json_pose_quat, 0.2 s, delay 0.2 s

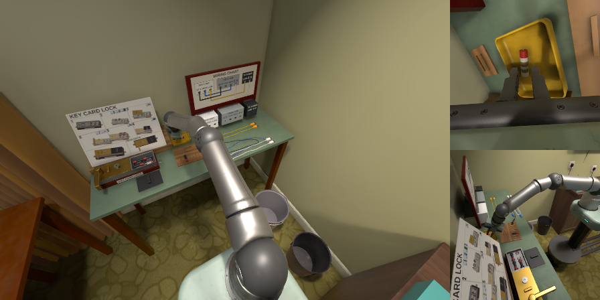R 855 -11 825, 44 -14 -89, -84 29 -46, 18. Camera 3 112 1531, 62 -32 -72, -47 -88 0
{"arm": {"position": [0.855, -0.011, 0.825], "rotation": [0.144, -0.563, 0.791, -0.190], "gripper": 0.018}}

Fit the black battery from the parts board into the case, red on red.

{"arm": {"position": [0.824, -0.007, 0.851], "rotation": [0.117, -0.450, 0.872, -0.154]}}
